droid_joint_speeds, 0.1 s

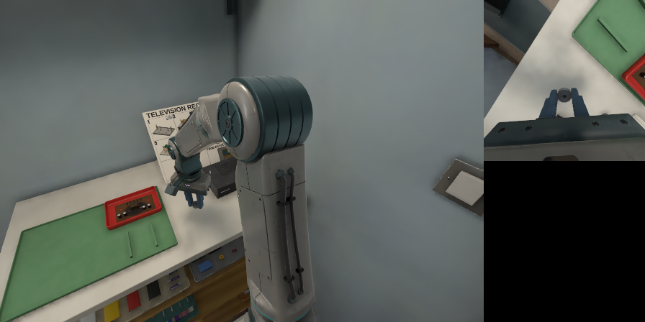R joints 21 18 25 115 -10 49 55, 493 5 939, 1 -1 -100, 70 71 0, 25. Torso joints 459. Base. Camera -1 108 1484, 69 -39 -61, -49 -87 0

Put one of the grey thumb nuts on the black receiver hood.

[0.34, 0.12, 0.29, -0.35, -0.09, 0.30, -1.95, 0.83, 0.000, 0.000, 0.000, 0.00]
